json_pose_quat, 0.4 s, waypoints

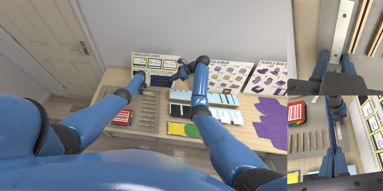R 650 -82 253, -4 64 -77, 100 8 1, 6. L 655 148 19, 0 0 -100, -100 -7 0, 32. Base. Head 11 57. Camera 98 14 843, 53 11 -84, 20 -98 0
{"right": {"position": [0.650, -0.082, 0.253], "rotation": [0.246, -0.637, -0.691, -0.235], "gripper": 0.006}, "left": {"position": [0.655, 0.148, 0.019], "rotation": [0.001, -0.731, 0.683, 0.001], "gripper": 0.032}, "base": [0.000, 0.000, 0.000], "head": [0.199, 0.999]}

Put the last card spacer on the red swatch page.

{"right": {"rotation": [0.247, -0.637, -0.691, -0.235], "gripper": 0.000}, "left": {"position": [0.655, 0.148, 0.018], "rotation": [0.000, -0.731, 0.683, 0.002], "gripper": 0.000}, "head": [0.198, 0.999]}
